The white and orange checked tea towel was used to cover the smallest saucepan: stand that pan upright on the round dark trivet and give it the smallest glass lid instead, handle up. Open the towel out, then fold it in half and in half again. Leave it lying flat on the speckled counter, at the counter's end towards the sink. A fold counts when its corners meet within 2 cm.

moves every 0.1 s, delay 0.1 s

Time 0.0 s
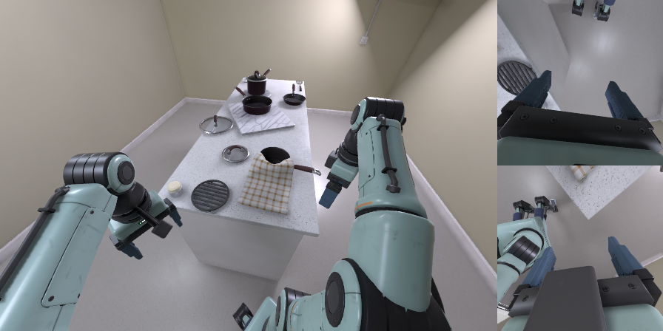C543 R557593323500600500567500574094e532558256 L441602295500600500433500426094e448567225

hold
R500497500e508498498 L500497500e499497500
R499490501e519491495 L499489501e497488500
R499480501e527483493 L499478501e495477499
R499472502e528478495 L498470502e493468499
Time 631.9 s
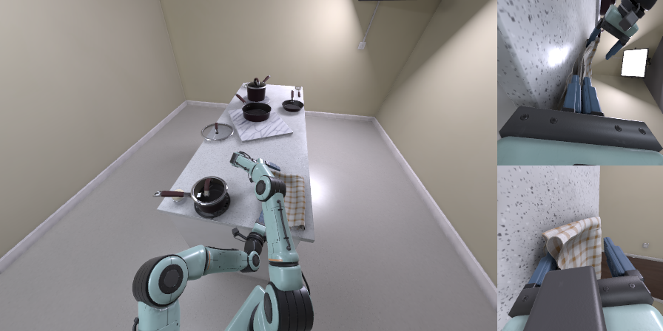C543 R535667410586551504551414503079e517615344 L516671353532520593523404513007e448607275

L500500500
L501500500499500499500
L502501500498499497500
L505502499497499493500
L507503498496498490500
L508504498495497489500
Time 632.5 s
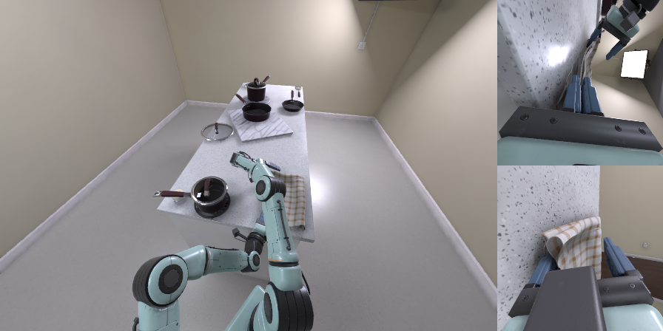C543 R535667410586551504551414503079e517615344 L517671352532521592518403516007e448608275

L508506498496498491500
R500502501 L506508499497499495500
L503508499e499509503
L502506500
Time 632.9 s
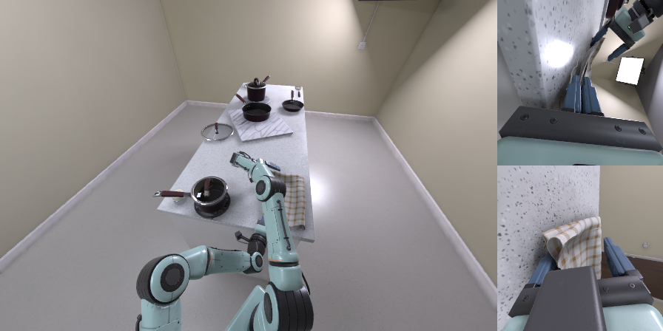C543 R535667410586551504551414503079e517615344 L519673352532522592509402520007e448611276

hold
L501503500
hold
hold
R499500500
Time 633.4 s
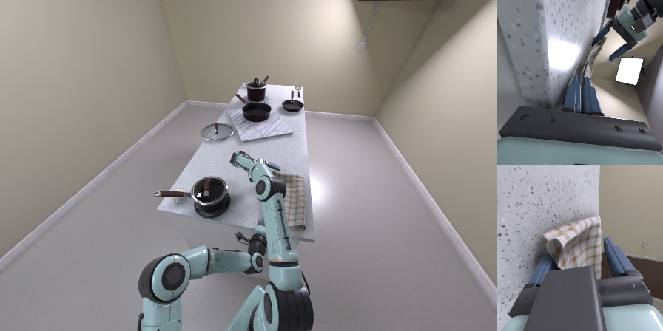C543 R535667410586551504551414503079e517615344 L519674352532521592508402520007e448612277

R498499500
R495498499
R493497499
R490497499
R489498500
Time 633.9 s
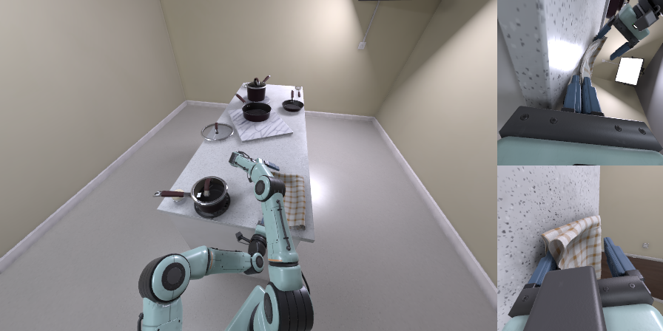C543 R533666409586551504551414503080e516615343 L519674352532521592508402520007e448612276

R488500500
R487500499
R487500499
R487499499
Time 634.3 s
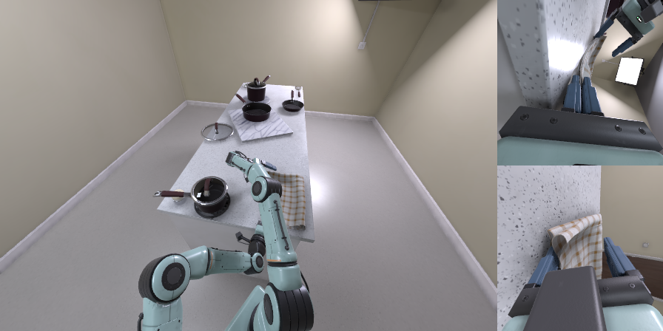C543 R528666409586551504551414503080e513616343 L519674352532521592508402520007e448612276

R485498500500500501500
R484497500500500502500
R484497500500500503500
R486498499500500503500
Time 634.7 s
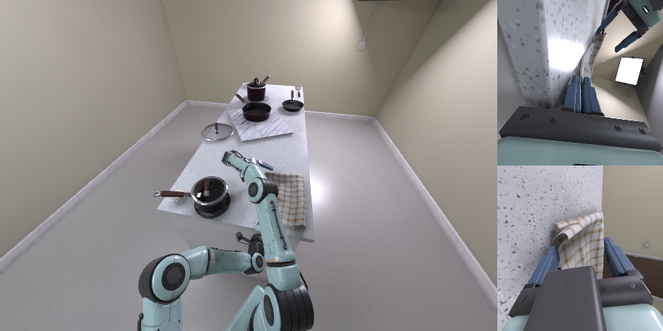C543 R523665409585553504553415503080e509617343 L519674352532521592508402520007e448612276

hold
R496499500
hold
hold
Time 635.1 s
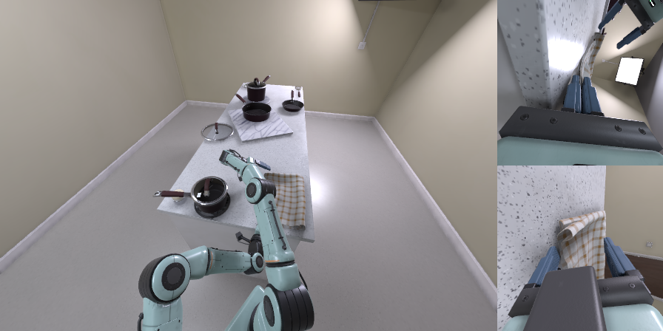C543 R521664409584554504554416503080e508618343 L519674352532521592508402520007e448612276

hold
R499500501502502501497
R498499501506505503493e502503501
R496498501510508505500
R496497502514510507495
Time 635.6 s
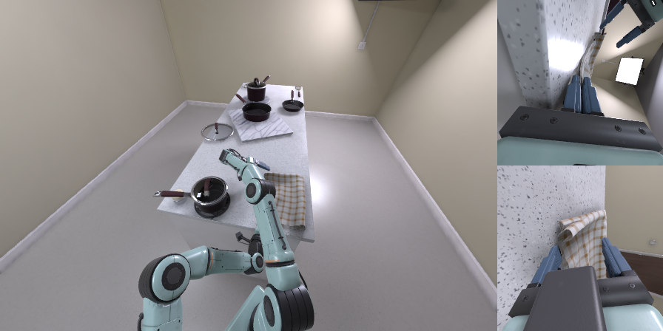C543 R520664409583556503556417498073e508618343 L519674352532521592508402520007e448612276

R495497502516512508500
R495496503518513509494
R494496502518513509500
R495496502518513508495
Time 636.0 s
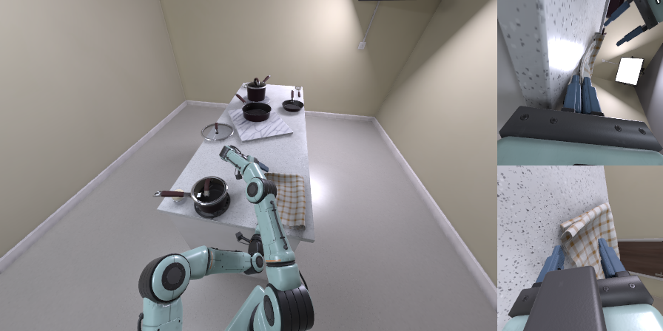C543 R518663410577563503561426471062e509616343 L519674352532521592508402520007e448612276

R495497502517513508500
R495496503517513508495
R494496503517513509500
R494496502517513509495
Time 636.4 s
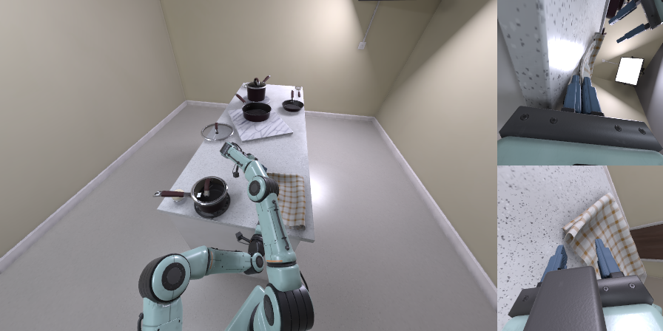C543 R517661411572569506561441448052e511614342 L519674352532521592508402520007e448612276

R494497502517513509500
R495496502518513508495
R495497503518513508500
R495496503517513508500
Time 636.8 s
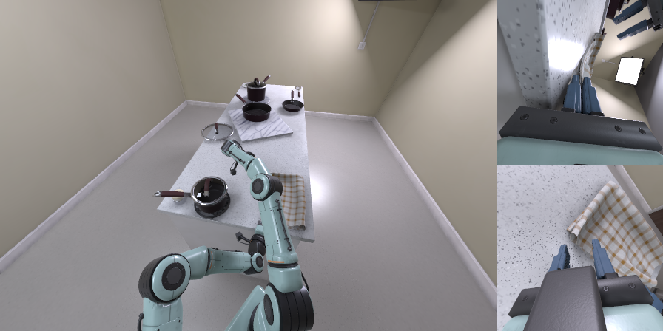C543 R515660411566574510557460428042e513609341 L519674352532521592508402520007e448612276

R496498503516514508500
R497501503516515508500e509495499
R500503503515516507500
R501504503515516507500
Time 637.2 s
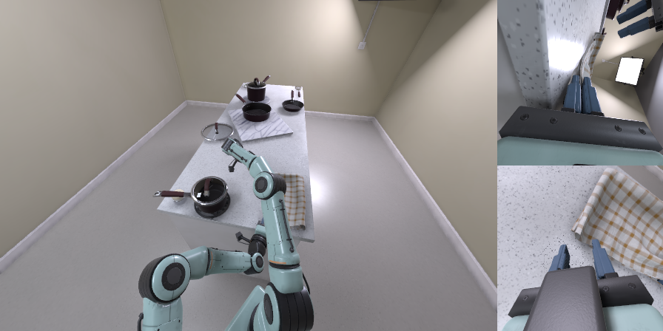C543 R513660412562578513547477415042e515607340 L519674352532521592508402520007e448612276

R501504503515516507500
R501504503515517507500
R501504503514517507500
R500504503514517507500
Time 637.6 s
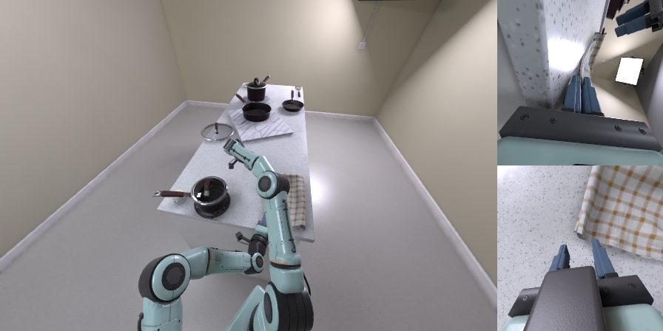C543 R514661413558580516528499404042e518606340 L519674352532521592508402520007e448612276

R500505503514517507500
R500505503514517506500
R501504503514517506500
R501504504515517507500
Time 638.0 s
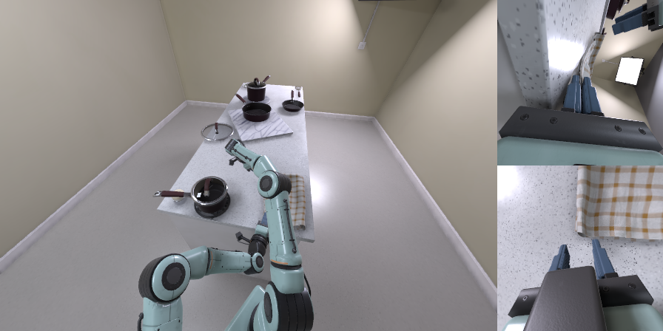C543 R514663414555581518508516402042e519605340 L519674352532521592508402520007e448612276

R501504504515517507500
R501504503514516507500
R500504502512513505500
R501503502509510504500e505500500
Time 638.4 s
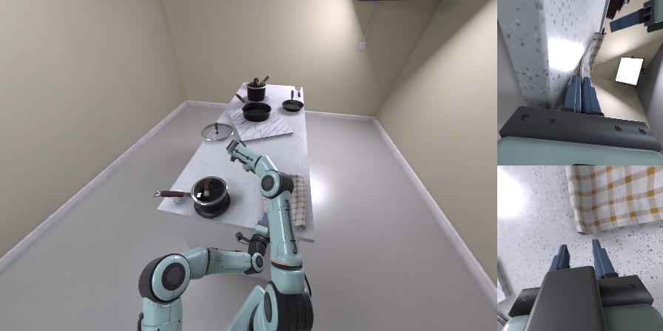C543 R514664415553582521487532406042e521603339 L519674352532521592508402520007e448612276

R500502502505506502500
hold
R500500500
hold
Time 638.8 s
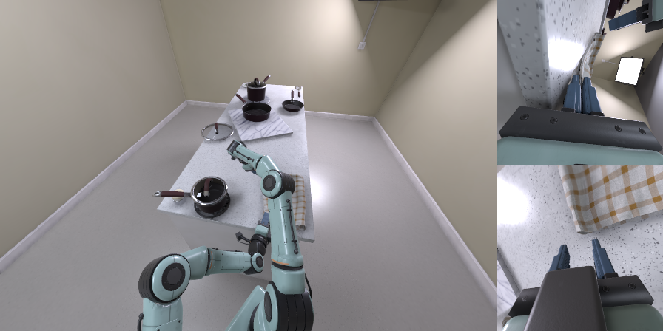C543 R514664415552582522482536409042e521604339 L519674352532521592508402520007e448612276

R500500500500500500500
R501500500500500501492
R502500498500500503500
R504501494500499507478
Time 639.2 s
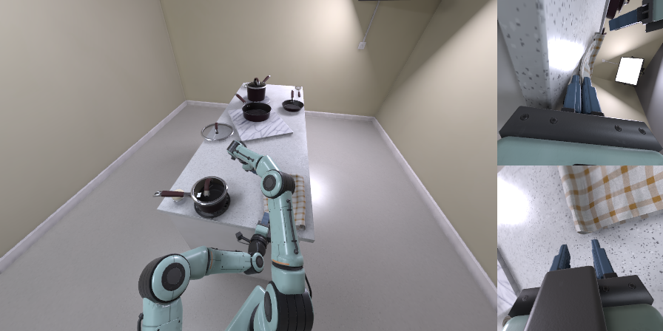C543 R514664415552583522481536409034e522603339 L519674352532521592508402520007e448612276

R506502488500498513500
R508502482499498518489
R510502479499498522500
R510504478498498523495
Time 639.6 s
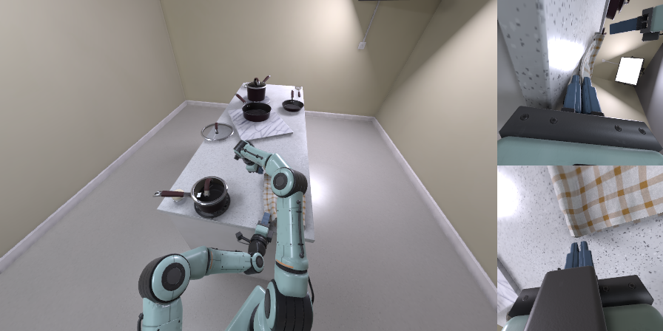C543 R517665410536591523477532408004e532595334 L519674352532521592508402520007e448612276

R512510481496498521500
R513516485494498519500
R514521491493499516500
R513521496494500513500
